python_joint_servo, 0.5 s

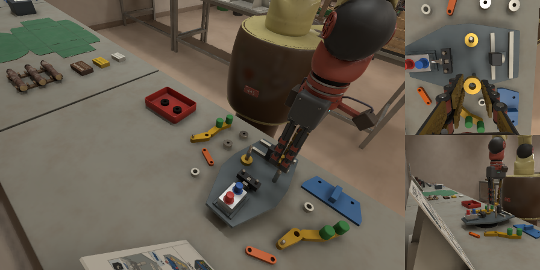R joints -27 17 38 94 -1 31 124, 502 235 141, 1 -1 -100, -99 12 -1, 31. Torso joints 273. Base. Camera 888 255 504, -60 -39 -70, -61 79 8
arm.servo_j([-0.465, 0.293, 0.665, 1.640, -0.017, 0.536, 2.166])
arm.gripper.move(0.031)
torso.move(0.273)
base.move(0.000, 0.000, 0.000)

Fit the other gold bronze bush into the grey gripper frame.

arm.servo_j([-0.474, 0.301, 0.667, 1.635, 0.001, 0.531, 2.160])
arm.gripper.move(0.020)
